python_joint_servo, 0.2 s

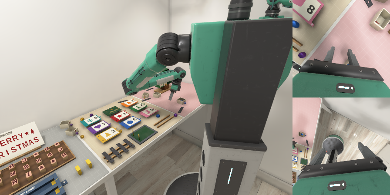R joints 129 58 -108 112 -66 98 -128, 492 -304 1244, 0 0 -100, 0 -100 0, 110. L joints 34 42 -56 115 40 -110 142, 467 261 838, 2 29 -96, 100 -6 1, 44. Torso joints 699. Base. Camera -631 201 1366, 88 20 -43, 20 -98 -6
right.servo_j([2.253, 1.019, -1.878, 1.954, -1.144, 1.704, -2.232])
right.gripper.move(0.110)
left.servo_j([0.586, 0.731, -0.983, 2.001, 0.695, -1.924, 2.483])
left.gripper.move(0.044)
torso.move(0.699)
base.move(0.000, 0.000, 0.000)

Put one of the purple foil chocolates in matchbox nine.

right.servo_j([2.255, 1.018, -1.877, 1.952, -1.142, 1.707, -2.233])
left.servo_j([0.481, 0.760, -0.920, 2.114, 0.737, -1.914, 2.675])
torso.move(0.697)
base.move(0.000, 0.000, 0.001)
